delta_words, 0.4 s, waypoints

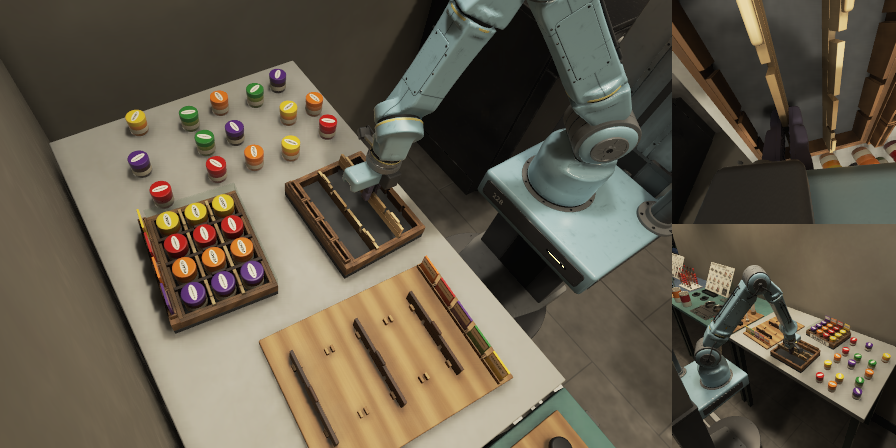R 146 805 605, -12 99 -8, -83 -14 -53, 5. Base. Camera 861, 8 84 54, 100 -9 0

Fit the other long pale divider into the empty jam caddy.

R right 2 down 3 away 2 tipaway 2 tipright 2 close 5 B500500500
